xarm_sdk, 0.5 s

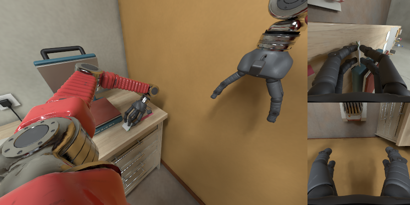R 464 86 1227, 0 0 -100, 0 100 0, 126, tips 18 -74 147, 18 74 147, -18 74 147, -18 -74 147. L 280 498 952, -77 0 -64, -64 0 77, 1, tips 18 8 147, 18 -9 147, -18 -9 146, -18 10 146. Camera 84 65 1419, 55 60 -58, 74 -67 0
right.set_servo_cartesian([463.6, 85.6, 1226.9, -180.0, -0.1, 179.9])
right.set_gripper_position(850)
right.move_thumb(18.4, -73.8, 146.7)
right.move_index(18.4, 73.7, 146.7)
right.move_middle(-18.4, 73.7, 146.7)
right.move_ring(-18.4, -73.7, 146.7)
left.set_servo_cartesian([279.8, 498.2, 952.3, 130.0, 0.0, -90.1])
left.set_gripper_position(9)
left.move_thumb(18.5, 8.1, 146.9)
left.move_index(18.4, -9.2, 146.6)
left.move_middle(-18.4, -8.7, 146.4)
left.move_ring(-18.4, 9.5, 146.4)

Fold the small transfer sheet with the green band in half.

right.set_servo_cartesian([463.8, 85.4, 1226.7, -180.0, -0.1, 179.9])
left.set_servo_cartesian([293.3, 498.7, 938.1, 130.0, 0.1, -89.9])
left.set_gripper_position(0)
left.move_thumb(18.5, 7.0, 146.5)
left.move_index(18.4, -7.7, 146.1)
left.move_middle(-18.4, -7.4, 146.1)
left.move_ring(-18.4, 7.1, 145.3)
